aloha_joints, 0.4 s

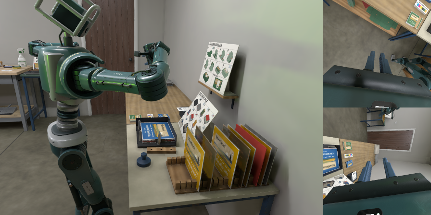R joints 97 67 -77 123 -40 40 -140, 383 -75 522, 13 95 -30, -17 32 93, 33. L joints 73 123 -75 91 -68 75 -38, 222 659 343, 34 -5 -94, -10 -99 2, 15. Torso joints 508. Base. Camera -105 -1036 651, 50 80 -34, 86 -52 4
[1.270, 2.149, -1.309, 1.589, -1.178, 1.311, -0.668, 0.14, 1.684, 1.171, -1.337, 2.152, -0.692, 0.692, -2.441, 0.30, 0.508, 0.000, 0.000, 0.000]

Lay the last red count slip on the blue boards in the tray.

[1.270, 2.150, -1.308, 1.590, -1.179, 1.310, -0.667, 0.14, 1.684, 1.171, -1.337, 2.150, -0.691, 0.693, -2.442, 0.30, 0.508, 0.000, 0.000, -0.206]
